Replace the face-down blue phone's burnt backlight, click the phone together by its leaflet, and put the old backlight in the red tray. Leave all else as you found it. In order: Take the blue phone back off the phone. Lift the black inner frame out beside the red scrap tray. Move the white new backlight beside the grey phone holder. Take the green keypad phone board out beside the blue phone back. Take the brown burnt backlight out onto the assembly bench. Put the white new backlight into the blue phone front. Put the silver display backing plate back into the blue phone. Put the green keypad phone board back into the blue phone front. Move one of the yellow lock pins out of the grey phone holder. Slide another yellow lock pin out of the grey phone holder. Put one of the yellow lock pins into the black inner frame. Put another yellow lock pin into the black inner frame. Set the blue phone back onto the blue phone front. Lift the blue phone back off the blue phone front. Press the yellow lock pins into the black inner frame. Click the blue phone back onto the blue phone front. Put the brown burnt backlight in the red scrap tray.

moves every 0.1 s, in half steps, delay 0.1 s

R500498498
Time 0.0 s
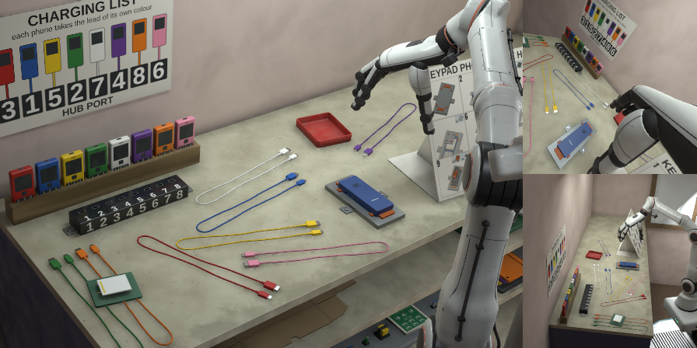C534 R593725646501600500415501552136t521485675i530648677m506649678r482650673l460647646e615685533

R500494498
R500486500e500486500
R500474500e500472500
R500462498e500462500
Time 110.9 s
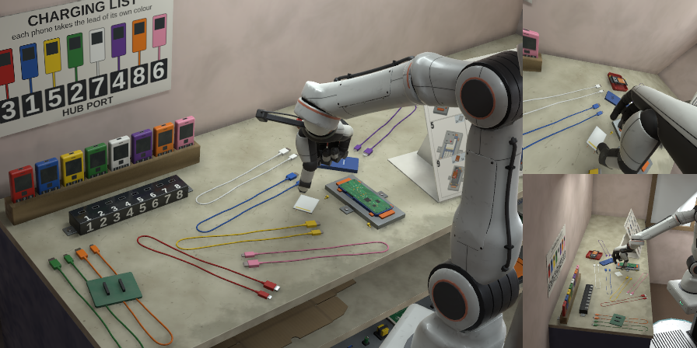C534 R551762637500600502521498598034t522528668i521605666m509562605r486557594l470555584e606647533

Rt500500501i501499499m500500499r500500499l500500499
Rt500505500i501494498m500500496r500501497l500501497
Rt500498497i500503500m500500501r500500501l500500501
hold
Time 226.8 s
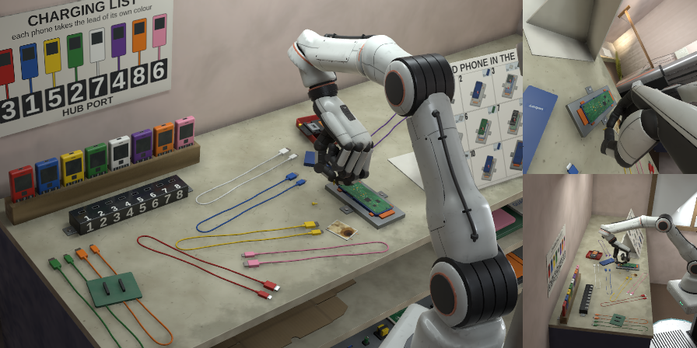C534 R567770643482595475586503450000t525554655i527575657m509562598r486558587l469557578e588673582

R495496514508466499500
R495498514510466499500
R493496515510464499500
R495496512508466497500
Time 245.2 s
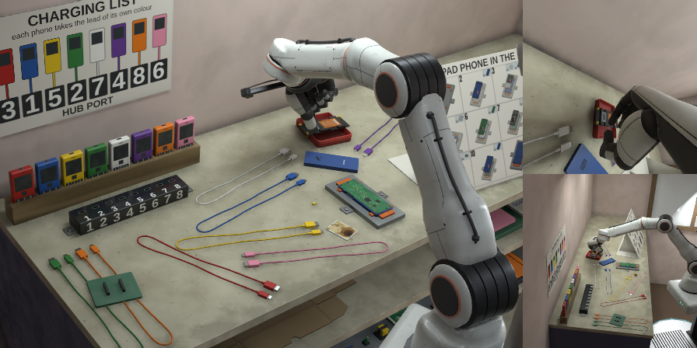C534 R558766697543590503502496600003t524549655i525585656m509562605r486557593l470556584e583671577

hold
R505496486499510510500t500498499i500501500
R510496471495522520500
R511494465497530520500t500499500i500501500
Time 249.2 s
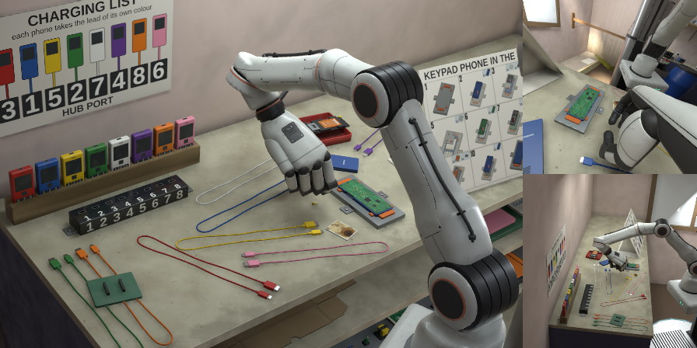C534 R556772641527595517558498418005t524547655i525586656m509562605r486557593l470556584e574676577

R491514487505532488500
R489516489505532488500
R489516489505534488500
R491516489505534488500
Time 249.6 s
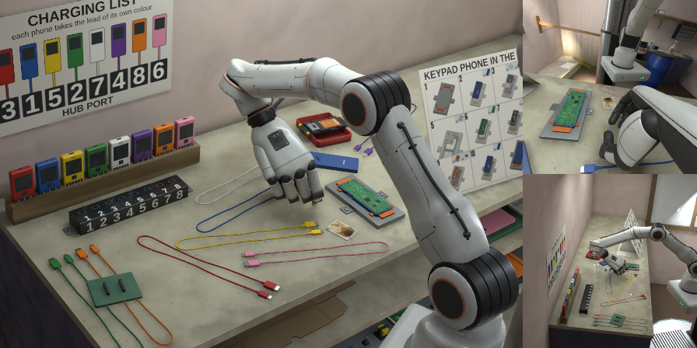C534 R554776638540591512535497406005t524548655i525586656m509562605r486557593l470556584e570683581

R493516490505528488500
R496510494504516494500
hold
hold
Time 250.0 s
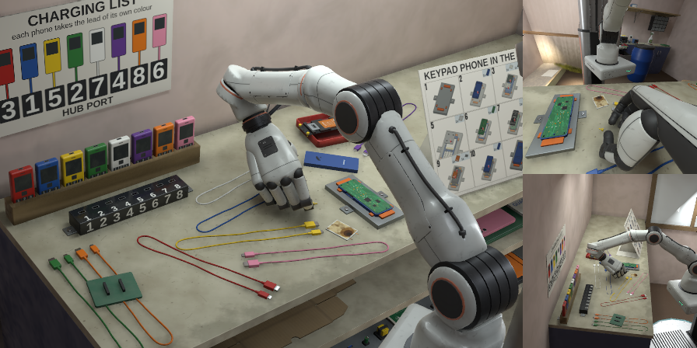C534 R553779636549587507517498402005t524547655i525586656m509562605r486557593l470556584e568690585

hold
hold
R502498500500500500500
R502500500
R510506501
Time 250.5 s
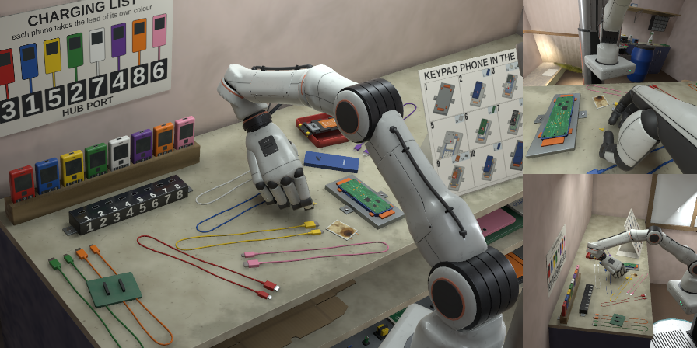C534 R553778636548587507518498402005t524547655i525586656m509562605r486557593l470556584e569690585

R516510503500498500500
R514514503
R508514499
R504510498
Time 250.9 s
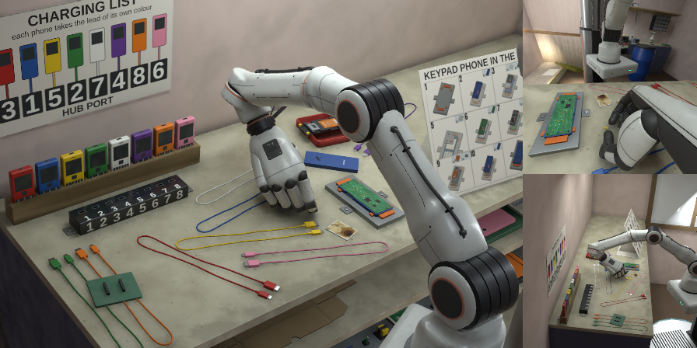C534 R555781637548587507518498402005t524547655i525586656m509562605r486557593l470556584e569690586

R502502498
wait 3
R502502496t499505500i500495500
hold
Ri500495500
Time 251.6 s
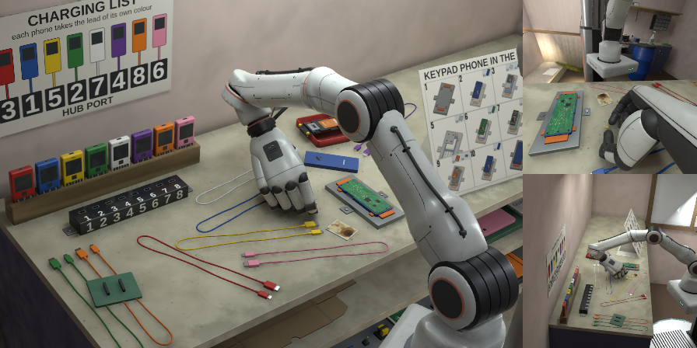C534 R555782637548587508518499402004t525549654i525585657m509562605r486557593l470556584e569690586

R502500496t499502501i501495500
Rt499502501i500495500
Rt499503500i500495500
Rt499504500i500496500
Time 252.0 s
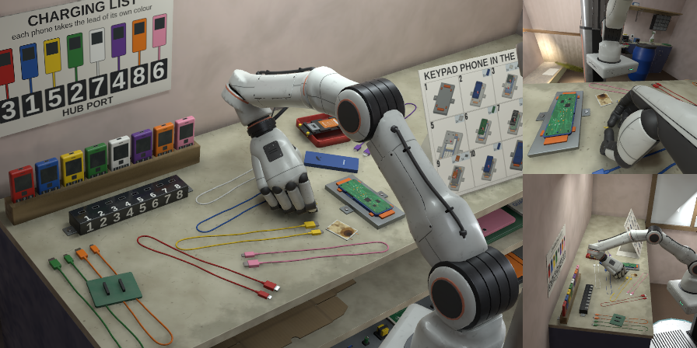C534 R555782637548587508518499402000t525553655i526578657m509562605r486557593l470556584e569690586

Rt499504500
Rt499499500i500499499
R502502498t500501499i501497498m499500499r500500499l500500499
Rm500500496r500501496l500500497
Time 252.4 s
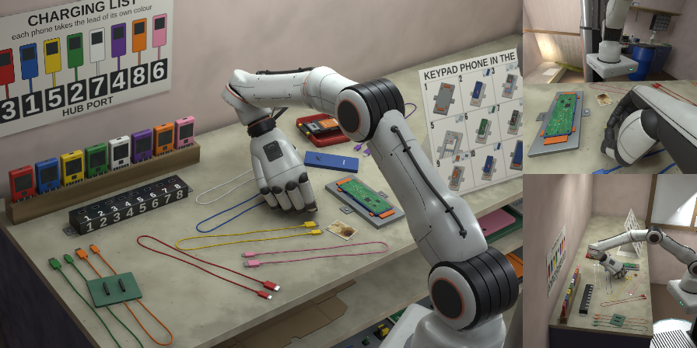C534 R555782637548587508518499402000t525555655i526576657m509562605r486557593l470556584e569690586

Rm500500495r500500496l500500496
Rm500500495r499500496
R502500498m500500496r499501497l500501497
R502496498
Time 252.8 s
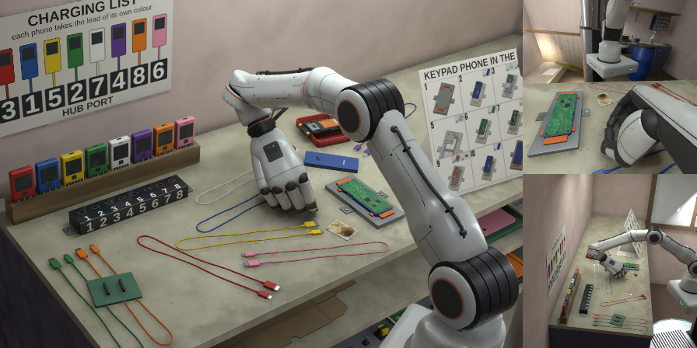C534 R555782637548587508518498402000t525555654i527576657m509562600r486557589l470556581e569690586

R502490498
R502486498
R500484498
hold
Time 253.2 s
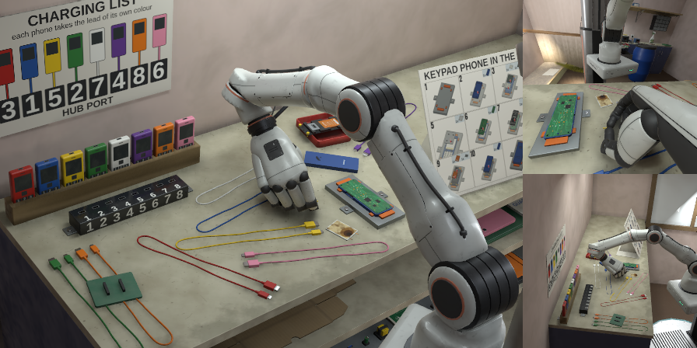C534 R556780637548587508519498402000t525555654i527576657m509562598r486558587l469557579e570689585

hold
R502498500
hold
hold
hold
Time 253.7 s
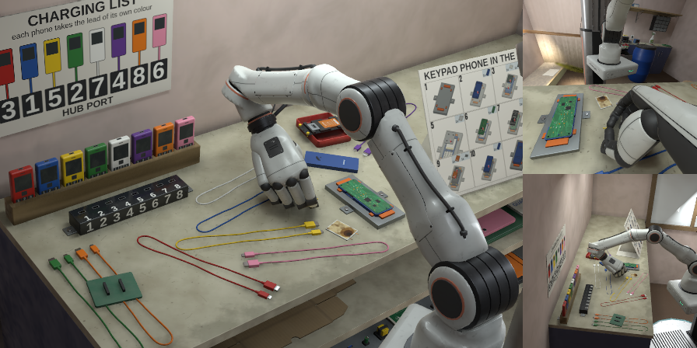C534 R556779637548587508518498402000t525555654i527576657m509562597r486558587l469557579e570689585

hold
hold
R502500498
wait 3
R510492499495494514500
R518488501490488527500
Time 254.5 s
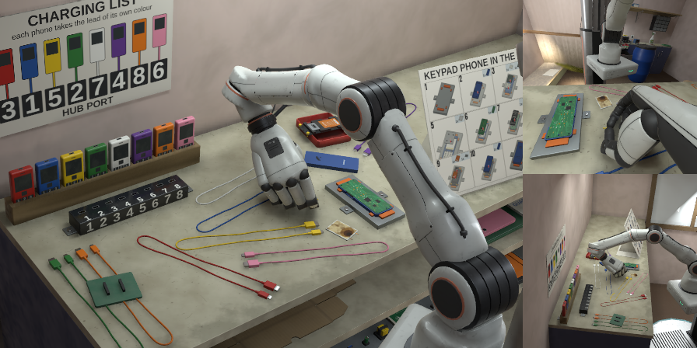C534 R556779637548587508518498402000t525555654i527576657m509562597r486558587l469557579e570689585

R524484500488486531500
R522486500486486529500
R522486500486486529500
R522486500488486531500
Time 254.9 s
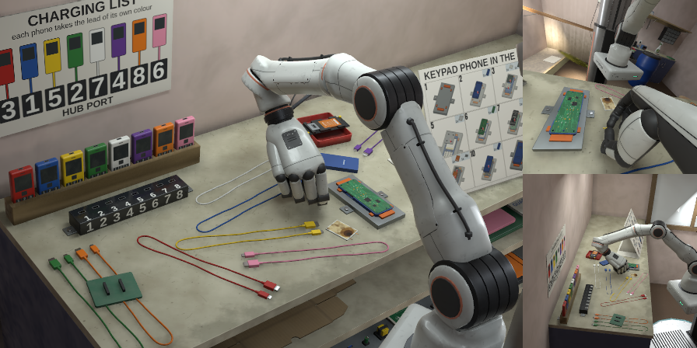C534 R559777637529596503529495404000t525555654i527576657m509562597r486558587l469557579e577681583

R522486500488486529500
R522488502486486529500
R522494502486486529500
R522498502488488529500
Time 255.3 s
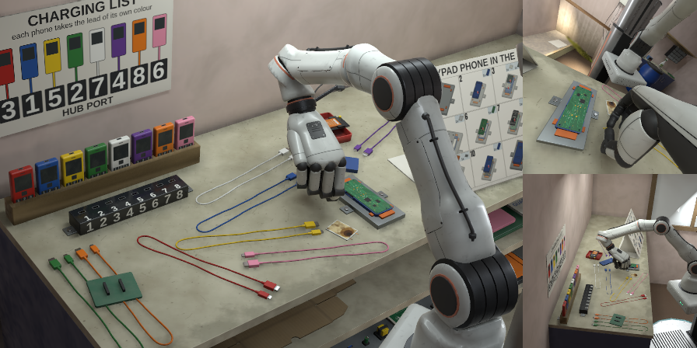C534 R562775637506600495541493409000t525555654i527575657m509562597r486558587l469557579e584676582

R520502503488488529500
R520502503488486529500
R520502503488486527500
R520502503488486529500
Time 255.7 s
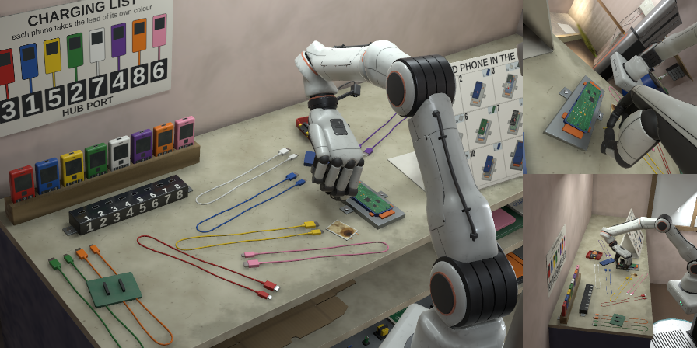C534 R565776637484598485552495415000t525555654i527575657m509562597r486558587l469557579e590675584

R520504505488486529500
R520504505490488525500
R512502501493492517500
R504500498
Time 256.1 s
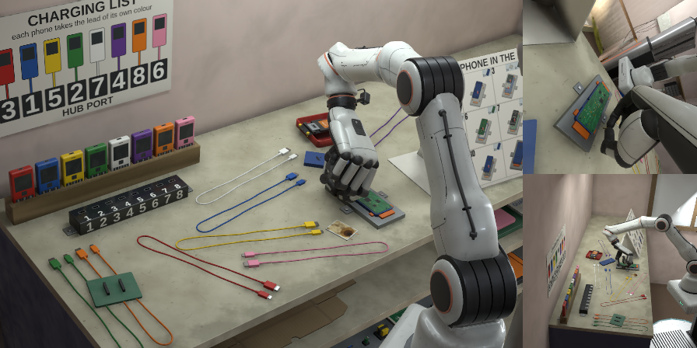C534 R569776638466590473561500421000t525555654i527575657m509562597r486558587l469557579e594676587

hold
hold
hold
R502500500
R504504500
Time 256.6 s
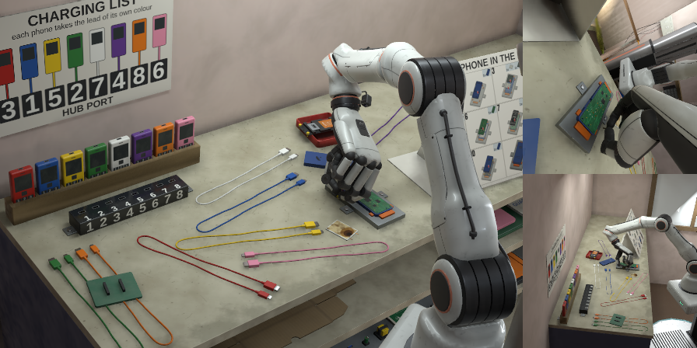C534 R569776638464589472562500422000t525555654i527575657m509562597r486558587l469557579e595677588

R506504502
R506500504
R506498504
R506498502
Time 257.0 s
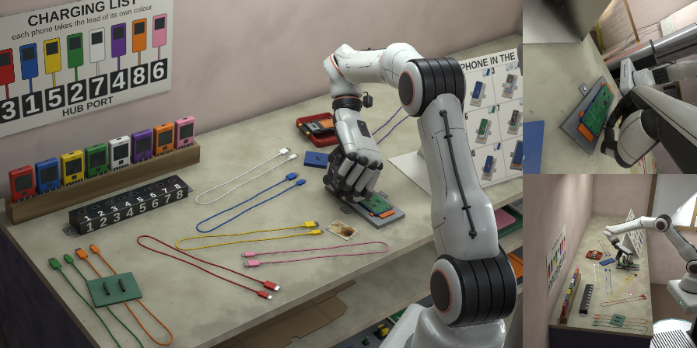C534 R570777639464589472562500421000t525555654i527575657m509562597r486558587l469557579e595677588

R506498502
R504498502
R502498500
hold
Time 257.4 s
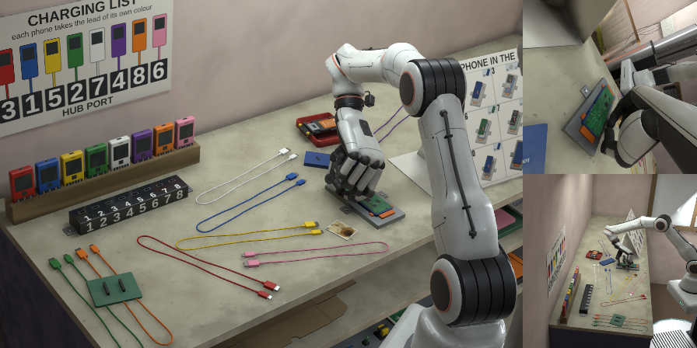C534 R571777640464589472562500421000t525555654i527575657m509562597r486558587l469557579e596678589

hold
hold
hold
R498496496
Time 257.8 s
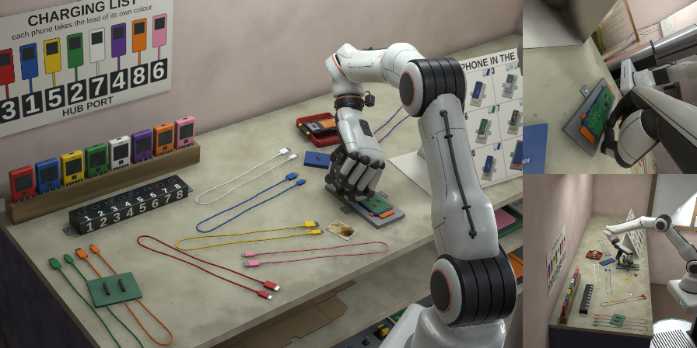C534 R571777640464589472562500421000t525555654i527575657m509562597r486558587l469557579e596678589

R493492492
R489484491
R487476493
R488476497
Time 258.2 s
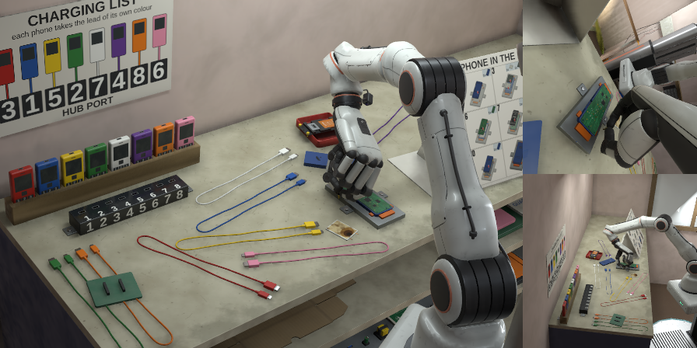C534 R570775639464589472562500421000t525555654i527575657m509562597r486558587l469557579e595677588

R490482499
R494488498
hold
hold
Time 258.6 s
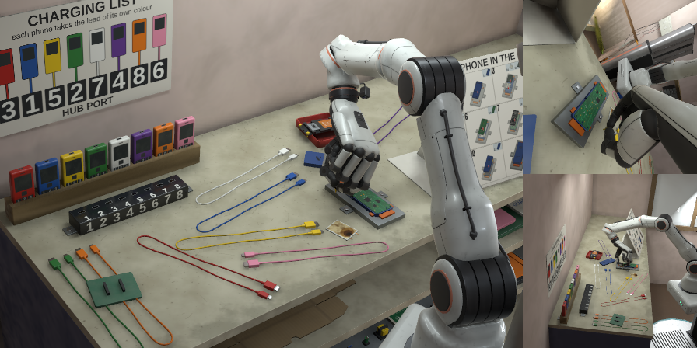C534 R568772639464589472562500421000t525555654i527575657m509562597r486558587l469557579e594676587

hold
hold
R494492506504486496500
R489486513509472491500
R487486517513468489500
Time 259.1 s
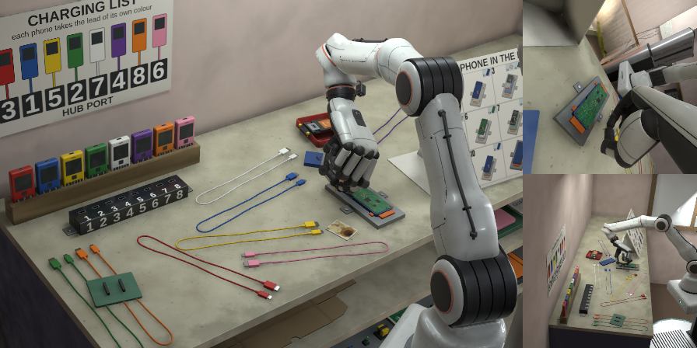C534 R567771640468590471567500426000t525555654i527575657m509562597r486558587l469557579e593676587

R489486517513468487500
R489486519513466489500
R489490517513466491500
R493492515512466495500
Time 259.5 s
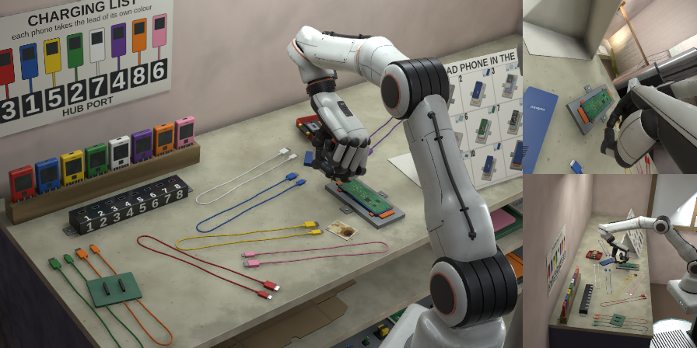C534 R565769644482595474584500445000t525555654i527575657m509562597r486558587l469557579e587677585

R495494512510466497500
R497494512508466499500
R497494512508464501500
R499494512508466501500
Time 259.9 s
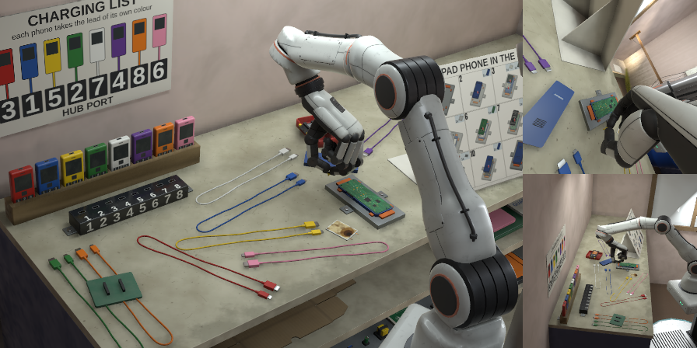C534 R564768648490597476595502469000t525555654i527575657m509562597r486558587l469557579e584675581

R497494512508464499500
R497494514510466499500
R497496514510466499500
R499496514508466501500
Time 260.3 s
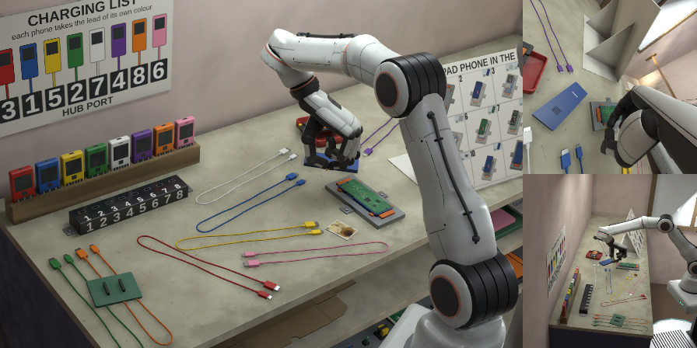C534 R564767651496598480600503496000t525555654i527575657m509562597r486558587l469557579e583671576

R499496514508464501500
R499494514510466499500
R499494512510464499500
R501496512508464501500
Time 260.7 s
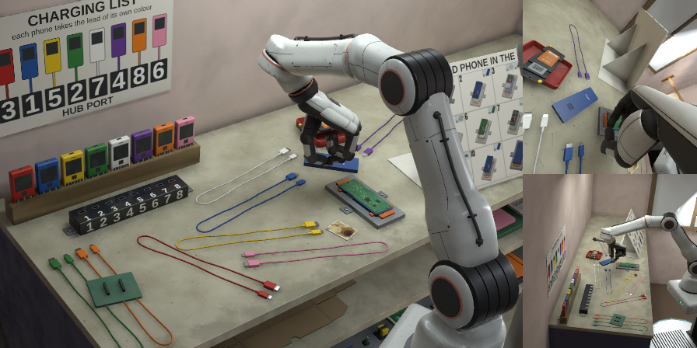C534 R564767655501599484597502524000t525555654i527575657m509562597r486558587l469557579e584666571

R503496514508466501500
R503496514510466501500
R503496516508466499500
R504494528504466496500
